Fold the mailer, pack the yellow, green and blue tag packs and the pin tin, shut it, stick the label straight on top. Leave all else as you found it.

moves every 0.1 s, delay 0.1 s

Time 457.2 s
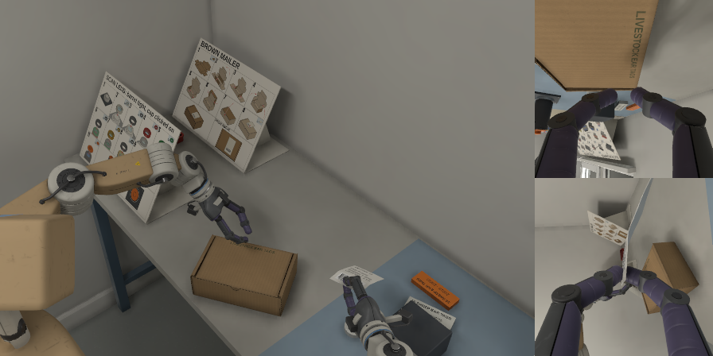C541 R538745444477522595500597477000t500493646i500505646e530713326 L485765500562577483526500597013t500515646i500486646e394705475

R450498530501490503500 L484484503
R452500528502490502500e498503536 L484484503
R454504527502491502500 L485484502
R458508525502492503500 L488488501
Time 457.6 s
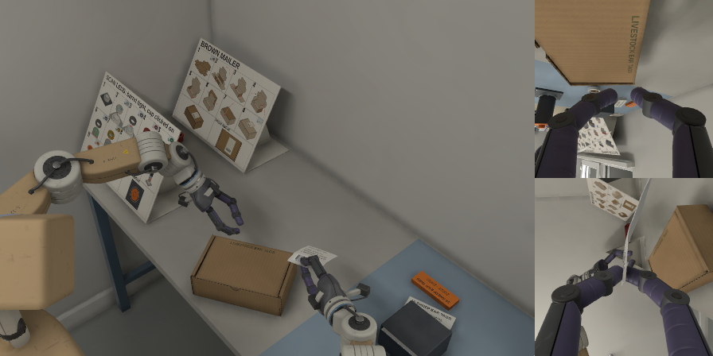C541 R517745457462519590500598479000t500493646i500505646e530715339 L479759502562576484525500597013t500515646i500486646e387700479

R460514523502493503500 L493493500
R463518521503494502500
R465521520503494502500
R467522519503495502500
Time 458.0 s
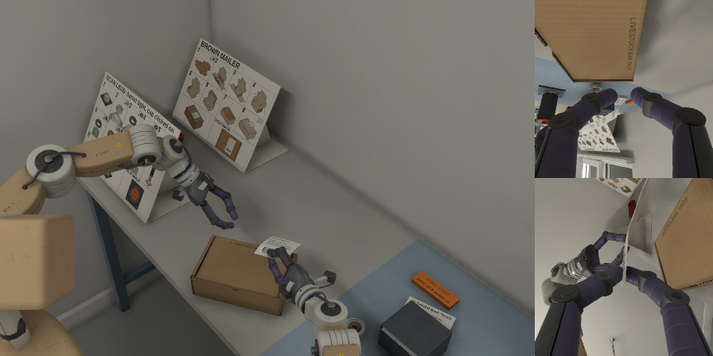C541 R499752468451515586498598482000t500493646i500505646e527721353 L477756503562576484526500597013t500515646i500486646e384698480

R468522518503495502500
R472519515503496502500
R478514511502497502500
R487507506
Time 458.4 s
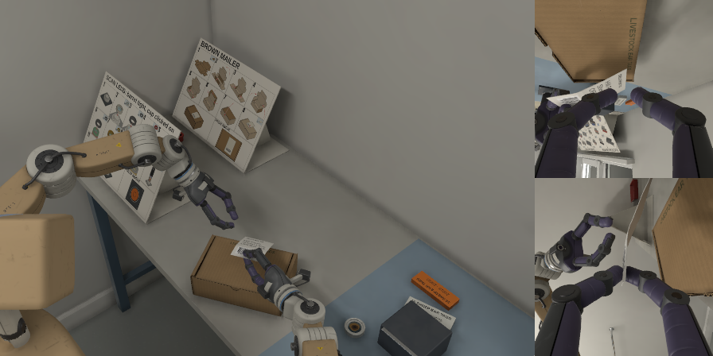C541 R486761476444510582496599486000t500493646i500505646e521731364 L476756503562577484526500597013t500515646i500486646e384698480

R495502502501500500500
hold
hold
R499498499
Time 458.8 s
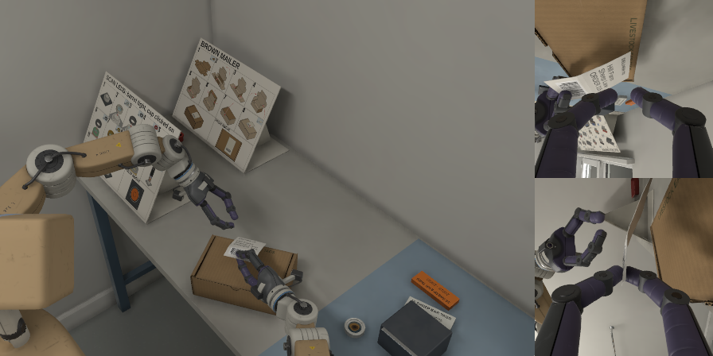C541 R483764478443508582495599487000t500493646i500505646e519734367 L476756503562576483526500597013t500515646i500486646e384698480

hold
hold
R500498498 L499499498
hold
hold
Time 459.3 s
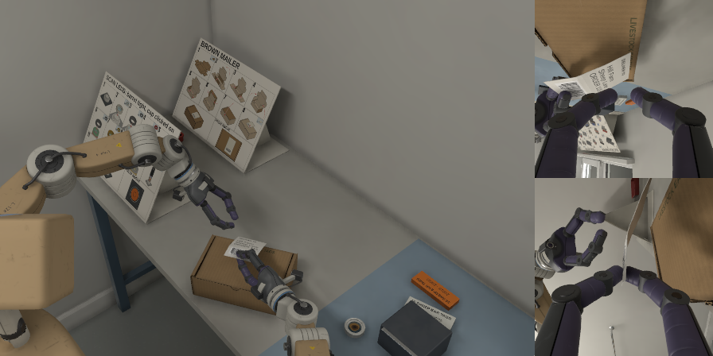C541 R483764478443508582496599487000t500493646i500505646e519734367 L477756503562576483526500597013t500515646i500486646e385698480

hold
R499505501495500500500 L499500498
R500512503490500500500 L501503498
R499513503488500501500 L503507497
R499511501487500502500 L505510496
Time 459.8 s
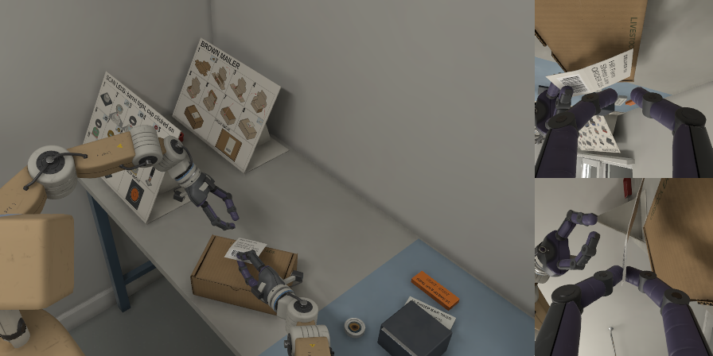C541 R483767479443514581495598480000t500493646i500505646e518732368 L477757503562576483526500597013t500515646i500486646e385699480

R499509499485500503500 L506512495
R499507497483500504500 L506513494
R498504497483500505500 L507514494
R498503498482500505500 L507514495
